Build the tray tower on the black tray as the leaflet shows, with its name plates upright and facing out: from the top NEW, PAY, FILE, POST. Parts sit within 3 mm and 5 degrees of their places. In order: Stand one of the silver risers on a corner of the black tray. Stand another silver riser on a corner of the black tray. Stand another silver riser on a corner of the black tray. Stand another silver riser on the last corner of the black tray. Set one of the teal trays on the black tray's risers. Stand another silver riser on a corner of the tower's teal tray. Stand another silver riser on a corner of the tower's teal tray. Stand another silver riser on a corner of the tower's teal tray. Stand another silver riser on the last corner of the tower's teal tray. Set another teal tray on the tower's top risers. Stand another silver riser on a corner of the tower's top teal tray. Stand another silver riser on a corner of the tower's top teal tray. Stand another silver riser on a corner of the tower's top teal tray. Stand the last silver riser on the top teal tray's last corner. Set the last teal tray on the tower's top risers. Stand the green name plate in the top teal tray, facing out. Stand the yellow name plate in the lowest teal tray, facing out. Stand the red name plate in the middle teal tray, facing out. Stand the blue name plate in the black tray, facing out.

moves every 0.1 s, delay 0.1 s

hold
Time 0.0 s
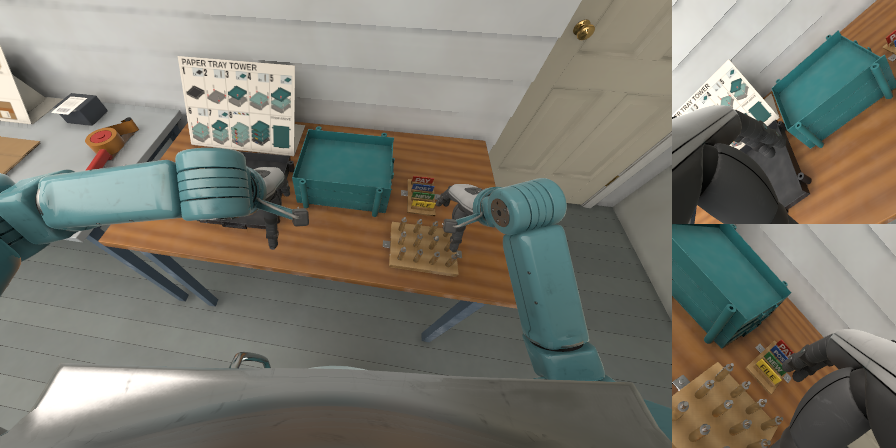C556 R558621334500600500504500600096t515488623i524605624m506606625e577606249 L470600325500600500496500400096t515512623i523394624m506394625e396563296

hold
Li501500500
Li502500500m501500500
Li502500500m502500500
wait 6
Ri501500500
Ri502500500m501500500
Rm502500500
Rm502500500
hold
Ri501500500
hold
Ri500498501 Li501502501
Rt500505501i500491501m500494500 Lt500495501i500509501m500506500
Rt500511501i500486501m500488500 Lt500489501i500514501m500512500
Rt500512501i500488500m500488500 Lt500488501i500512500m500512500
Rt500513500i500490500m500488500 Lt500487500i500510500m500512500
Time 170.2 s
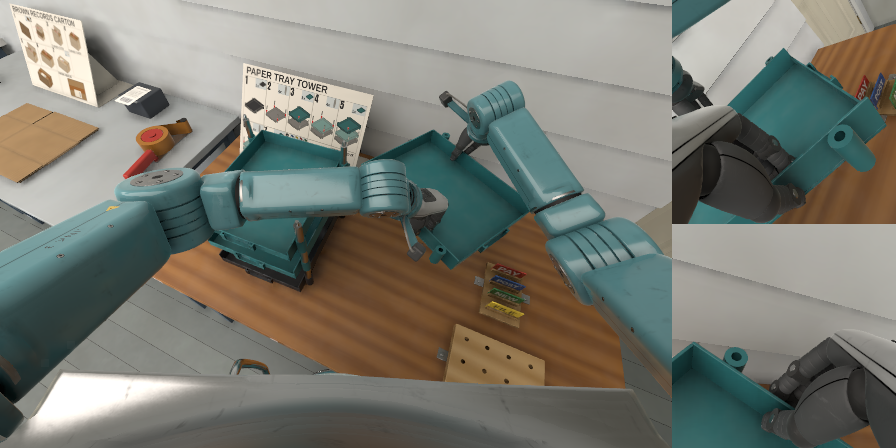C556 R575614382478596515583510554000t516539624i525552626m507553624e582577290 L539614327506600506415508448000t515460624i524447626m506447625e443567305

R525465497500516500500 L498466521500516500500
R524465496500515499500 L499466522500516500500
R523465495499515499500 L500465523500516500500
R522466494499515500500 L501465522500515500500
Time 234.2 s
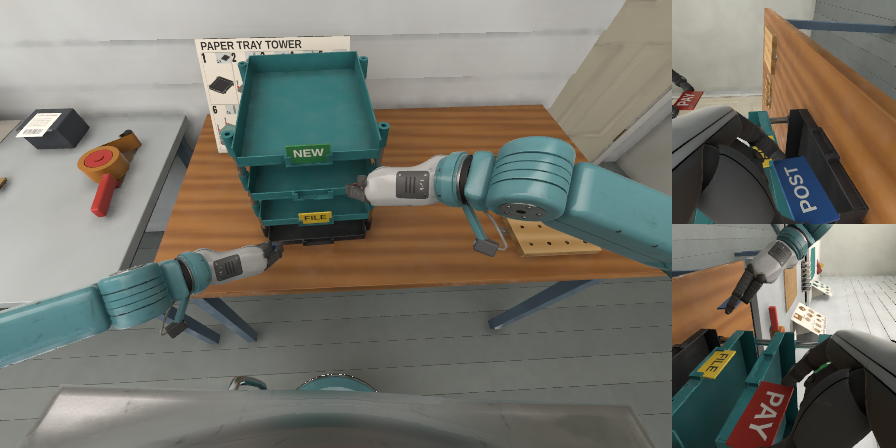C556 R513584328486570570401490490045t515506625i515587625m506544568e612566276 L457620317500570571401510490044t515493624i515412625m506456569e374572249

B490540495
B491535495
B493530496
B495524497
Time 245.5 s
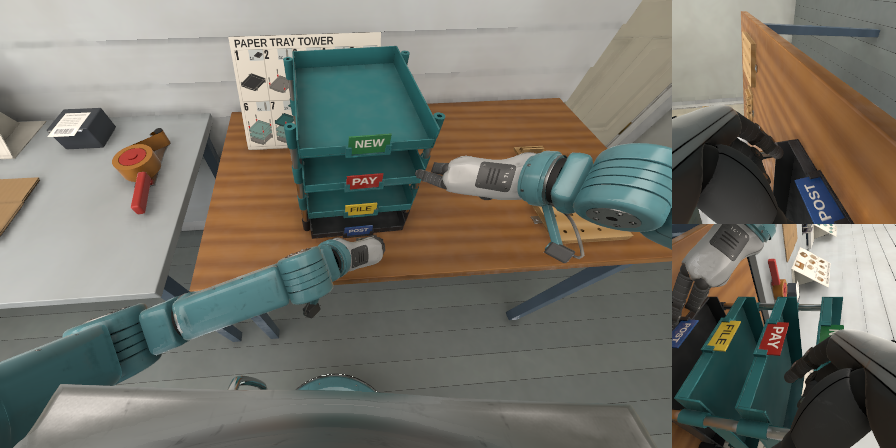C556 R545584332505570571402490516057t515497624i515596625m506543574e626554254 L507628324493571570401501489058t516502624i515403625m506456574e418601269

L488492479
L492495485
L495497491
hold
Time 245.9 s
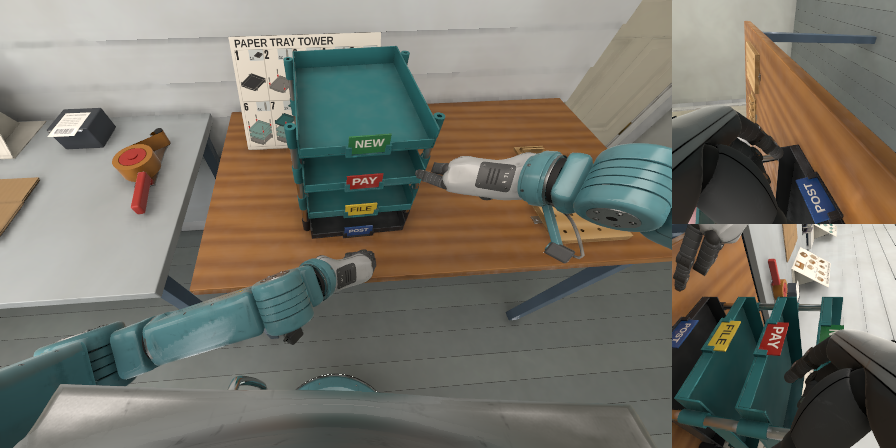C556 R545584332505570571402490516057t515497624i515596625m506543574e626554255 L502624314493571570401501489058t516502624i515403625m506456574e413601263

hold
R501500499
R506500494
R512500487
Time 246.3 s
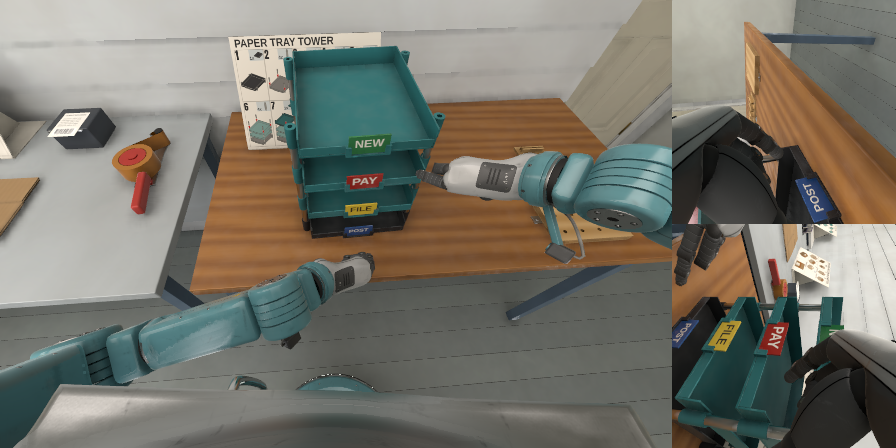C556 R546584332505570571402490516057t515497624i515596625m506543574e626554254 L501623313493571570401500489058t516502624i515403625m506456574e412601263

R519500480
R523500476
R522500477
R519500481
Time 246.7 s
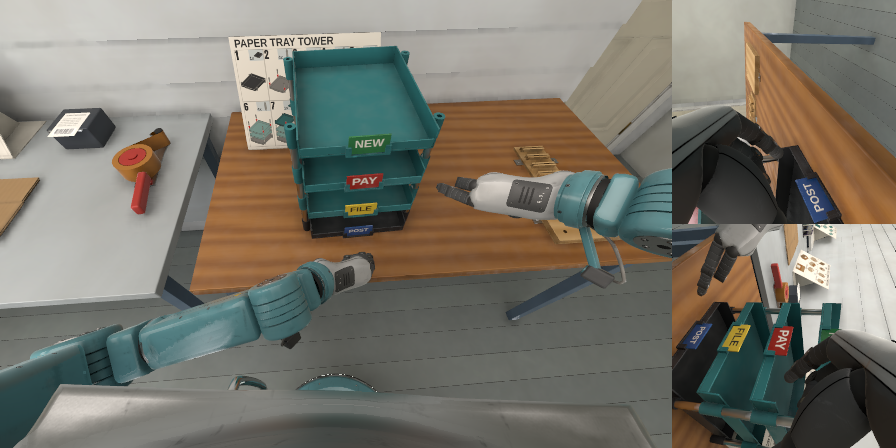C556 R554584323505570571402490516057t515497624i515596625m506543574e630545243 L501623313493571570401500489058t516502624i515403625m506456574e412601263

R514500487
R509500491
R504501495
hold
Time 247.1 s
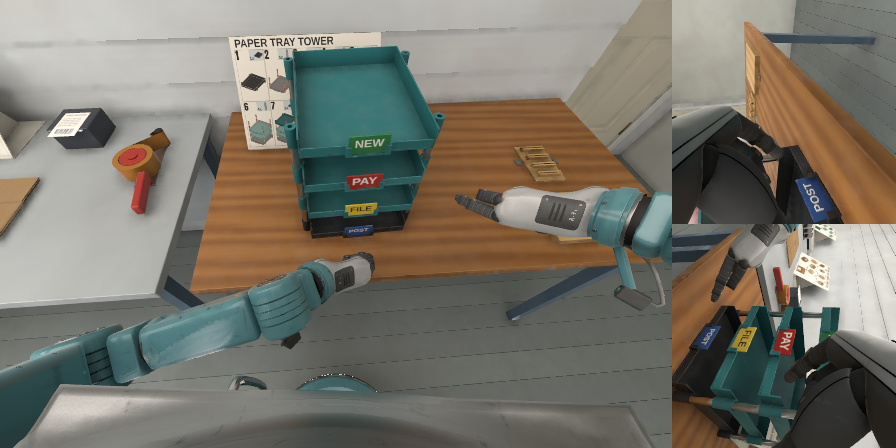C556 R560584318505570571402490516057t515497624i515596625m506543574e632535234 L501623313493571570401500489058t516502624i515403625m506456574e412601263

hold
hold
hold
hold
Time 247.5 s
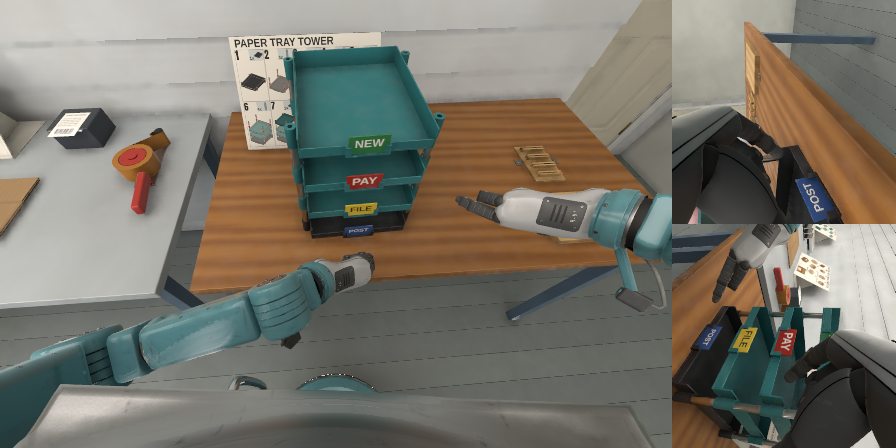C556 R560584317505570571402490516057t515497624i515596625m506543574e632535233 L501623313493571570401500489058t516502624i515403625m506456574e412601263

hold
hold
hold
hold
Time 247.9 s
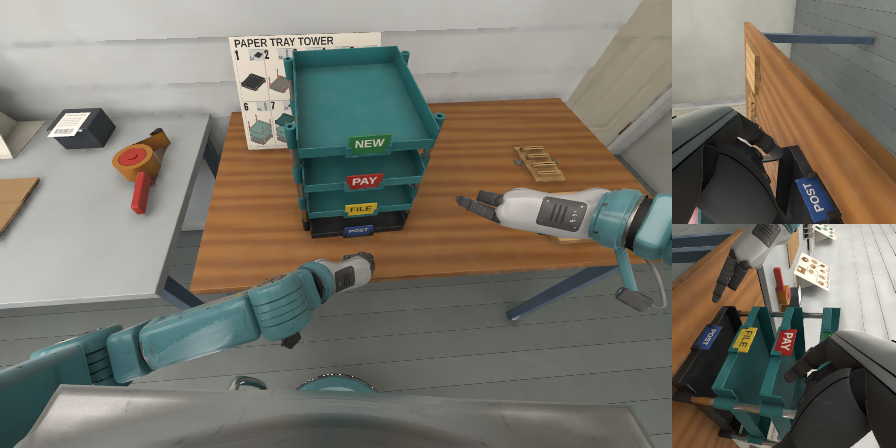C556 R560584317505570571402490516057t515497624i515596625m506543574e632535233 L501623313493571570401500489058t516502624i515403625m506456574e412601263

done
